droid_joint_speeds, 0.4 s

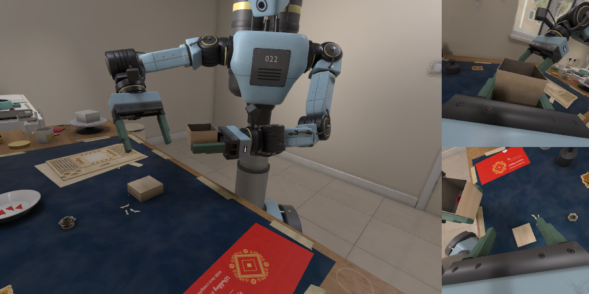R joints 50 68 -50 100 -93 62 -18, 509 -344 141, 42 39 -82, 67 -75 -1, 88. L joints 36 -10 -43 67 90 -30 111, 508 -233 146, 31 -95 -1, -95 -31 1, 61. Torso joints 231. Camera 1006 -174 332, -93 1 -36, -2 100 6

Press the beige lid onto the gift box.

[-0.18, -0.07, -0.02, -0.31, 0.22, -0.12, -0.67, 0.20, 0.00, 0.00, 0.00, 0.00, 0.00, 0.00, 0.00, 0.47, 0.000]
